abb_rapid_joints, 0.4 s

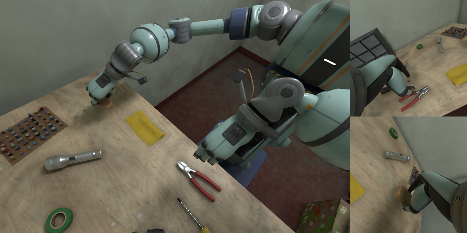R joints 52 59 -42 85 40 -69 8, 641 -513 85, 3 -41 -91, 100 6 1, 18, tips 15 24 124, 16 69 125, 6 44 63, -10 42 56. L joints 97 9 -87 94 60 -81 89, 563 -107 188, 0 -18 -98, -100 1 0, 18, tips 15 -24 124, 15 -70 125, 6 -44 74, -10 -40 66. Torso joints 409. Camera 761 -71 583, -45 -33 -83, -69 71 9
T_ROB_R: MoveAbsJ [52.4,58.7,-41.9,85.4,40.1,-68.8,7.8], vmax, fine, tool0;
T_ROB_R: g_MoveTo 18.0;
T_ROB_R: Set_thumb [15.3,23.7,123.7];
T_ROB_R: Set_index [15.9,69.0,125.0];
T_ROB_R: Set_middle [6.4,44.5,62.7];
T_ROB_R: Set_ring [-10.0,42.1,56.4];
T_ROB_L: MoveAbsJ [96.7,9.3,-87.1,93.5,59.9,-80.9,89.4], vmax, fine, tool0;
T_ROB_L: g_MoveTo 17.6;
T_ROB_L: Set_thumb [14.7,-24.3,124.0];
T_ROB_L: Set_index [15.0,-70.1,125.3];
T_ROB_L: Set_middle [6.4,-43.8,74.2];
T_ROB_L: Set_ring [-9.7,-40.4,65.6];
Set_torso [409.3];

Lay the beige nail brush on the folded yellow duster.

T_ROB_R: MoveAbsJ [50.4,57.1,-43.7,100.9,33.8,-80.6,22.4], vmax, fine, tool0;
T_ROB_R: g_MoveTo 3.1;
T_ROB_R: Set_thumb [16.3,42.2,118.9];
T_ROB_R: Set_index [18.0,50.8,119.9];
T_ROB_R: Set_middle [6.4,44.5,62.6];
T_ROB_R: Set_ring [-10.0,42.2,56.3];
T_ROB_L: g_MoveTo 17.8;
T_ROB_L: Set_thumb [14.8,-24.1,124.0];
T_ROB_L: Set_index [14.4,-69.5,125.2];
T_ROB_L: Set_middle [6.3,-43.7,74.0];
T_ROB_L: Set_ring [-9.7,-40.4,65.7];
